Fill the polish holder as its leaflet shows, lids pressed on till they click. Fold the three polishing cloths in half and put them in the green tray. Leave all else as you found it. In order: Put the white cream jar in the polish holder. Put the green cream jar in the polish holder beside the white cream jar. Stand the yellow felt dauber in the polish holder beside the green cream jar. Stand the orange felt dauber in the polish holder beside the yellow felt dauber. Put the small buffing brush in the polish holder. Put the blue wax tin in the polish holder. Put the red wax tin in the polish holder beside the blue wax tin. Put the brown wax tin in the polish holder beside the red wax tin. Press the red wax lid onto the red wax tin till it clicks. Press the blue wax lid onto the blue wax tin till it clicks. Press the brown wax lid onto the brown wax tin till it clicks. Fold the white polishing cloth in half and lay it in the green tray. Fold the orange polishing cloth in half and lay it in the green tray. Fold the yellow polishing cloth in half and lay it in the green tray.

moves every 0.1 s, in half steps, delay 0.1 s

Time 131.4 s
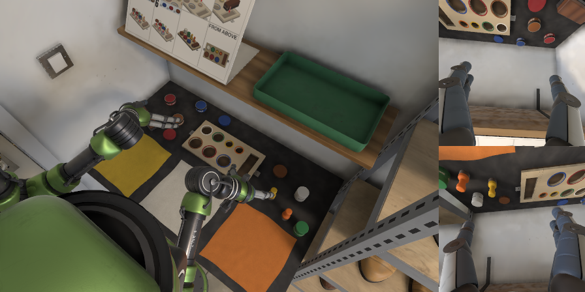C558 R527695337538576552420500560126t500425646i512574647m488574647e470669237 L451678394546564562420500559126t500575645i512426647m488426647e368668309

R499550498e500554500 L499550498e501554502
R499550498e500554500 L499552498e500554500
R499550498e500554500 L499552498e500554500
R499554498e500554500 L499554498e500554500
R499554498e500554500 L499554498e500554500
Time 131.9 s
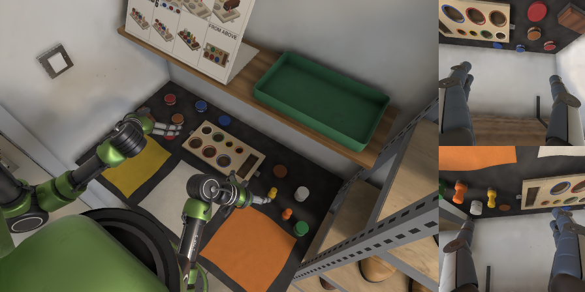C558 R527706337538576552420500560126t500425646i512574647m488574647e470680237 L451688394546564562420500559126t500575645i512426647m488426647e368679309

R499554498e500554500 L499552498e500554500
R499552498e500554500 L499550498e500554500
R499552498e500554500 L499550498e500554500
R499548498e500554500 L499548498e503554500
R499540498e501554502 L499540498e504556502
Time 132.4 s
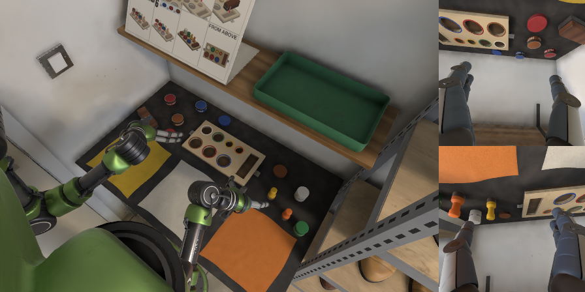C558 R527717337538576552420500560126t500425646i512574647m488574647e470691237 L451699394546564562420500559126t500575645i512426647m488426647e368690309

R499528498e500542503 L499530498e504544502
hold
hold
hold
hold
